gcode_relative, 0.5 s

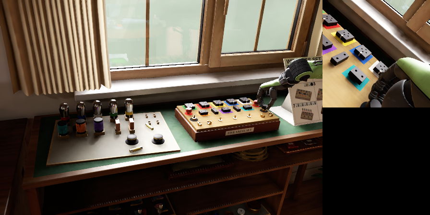R 441 -507 83, 0 -3 -100, 18 -98 3, 18, tips 15 30 124, 24 62 125, 6 63 125, -11 43 56. Base. Camera 1243 365 569, -31 -85 -43, -94 33 3

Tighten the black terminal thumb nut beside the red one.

G91 G1 X0.3 Y-1.0 Z0.9 A5.7 B0.0 C-39.9 S2.5
M100 (thumb) 0.0 1.2 -1.0
M100 (index) -0.2 -2.1 -0.3
M100 (middle) 0.2 -2.1 -0.9
